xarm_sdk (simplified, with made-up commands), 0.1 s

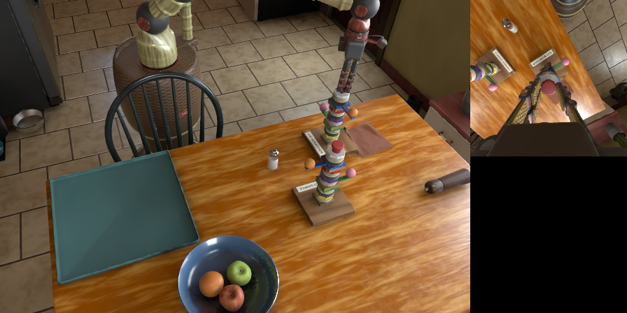R 742 323 294, -1 0 -100, -65 76 0, 34. Base. Camera 1381 -679 1130, -53 43 -73, 63 78 1
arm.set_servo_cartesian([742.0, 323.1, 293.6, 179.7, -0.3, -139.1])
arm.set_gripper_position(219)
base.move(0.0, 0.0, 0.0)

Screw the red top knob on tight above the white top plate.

arm.set_servo_cartesian([741.3, 322.4, 291.8, 179.8, -0.4, -139.1])
arm.set_gripper_position(317)
